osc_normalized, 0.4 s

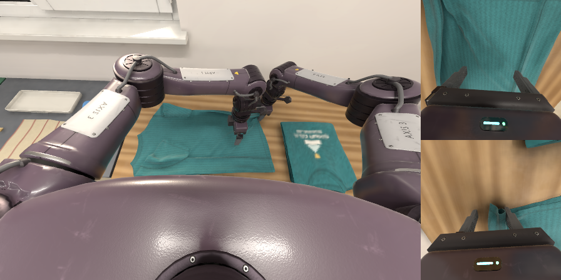R 606 -252 21, 11 -1 -99, -99 2 -11, 60. L 445 -101 90, -1 0 -100, -100 -9 1, 108. Base. Camera 120 2 665, 43 2 -90, 4 -100 0

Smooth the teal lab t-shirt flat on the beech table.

[-0.001, -0.006, -0.001, 0.000, 0.000, 0.000, -0.10, -0.068, -0.235, -0.208, 0.000, 0.000, 0.000, -0.95, 0.000, 0.000, 0.000]
